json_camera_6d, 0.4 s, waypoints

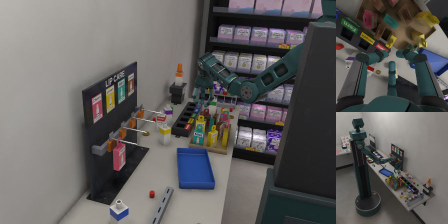R 173 -43 1382, -4 91 40, -13 40 -91, 23, tips 0 -20 152, 17 10 153, -18 10 152. Base. Camera 708, 5 -91 -41
{"arm": {"position": [0.173, -0.043, 1.382], "rotation": [0.991, 0.089, -0.104, -0.131, 0.396, -0.909], "gripper": 0.023, "thumb": [0.000, -0.020, 0.152], "index": [0.017, 0.010, 0.153], "middle": [-0.018, 0.010, 0.152]}, "base": [0.000, 0.000, 0.000]}

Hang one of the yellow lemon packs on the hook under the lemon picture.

{"arm": {"position": [0.172, 0.017, 1.411], "rotation": [0.985, 0.113, -0.131, -0.166, 0.396, -0.903], "gripper": 0.023, "thumb": [0.000, -0.020, 0.152], "index": [0.017, 0.010, 0.153], "middle": [-0.018, 0.010, 0.152]}, "base": [0.000, 0.000, 0.000]}
